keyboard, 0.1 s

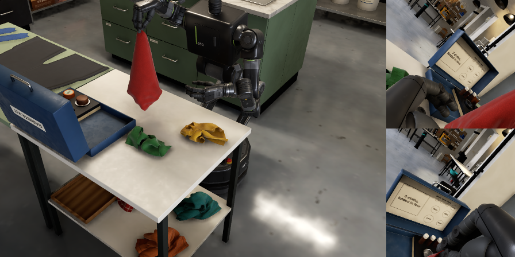R -195 641 1468, -32 92 -21, -78 -38 -49, 0, tips 17 43 124, 25 49 125, 6 43 123, -10 43 56, -22 42 51. L 21 859 1404, -86 7 51, 51 0 86, 38, tips 15 -20 124, 23 -73 126, 6 -73 125, -10 -40 66, -21 -39 60. Base. Camera 1044, 2 61 79, 100 -3 0

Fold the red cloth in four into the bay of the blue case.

R> a4 w1 e3 L> a3 w4 x1
